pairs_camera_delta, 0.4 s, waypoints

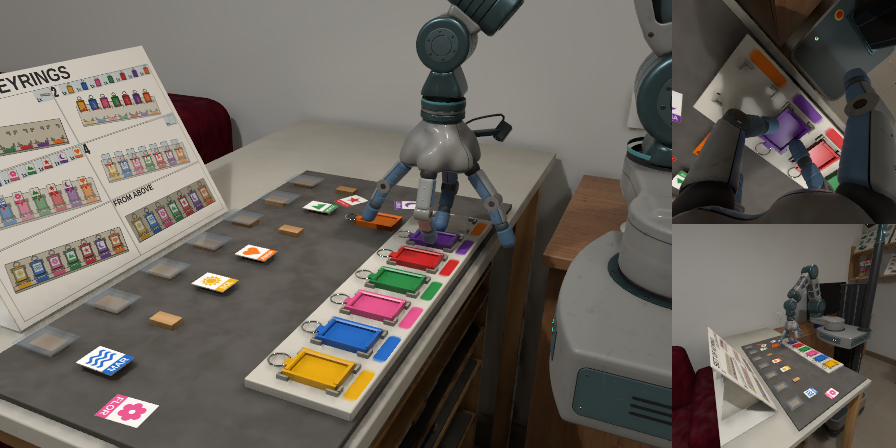R 144 4 985, 0 92 39, -44 35 -83, 27, tips 0 -22 156, 104 0 152, 0 23 156, -104 0 152. Camera 1276, 0 -92 -39

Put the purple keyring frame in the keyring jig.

position x=+0 y=+0 z=+0 rotation rx=+0.1 ry=+0.0 rz=+0.0 grip=+25 thumb thumb_x=+0 thumb_y=-14 thumb_z=+2 index index_x=+21 index_y=+0 index_z=-15 middle middle_x=+0 middle_y=+12 middle_z=+1 ring ring_x=-19 ring_y=+0 ring_z=-14
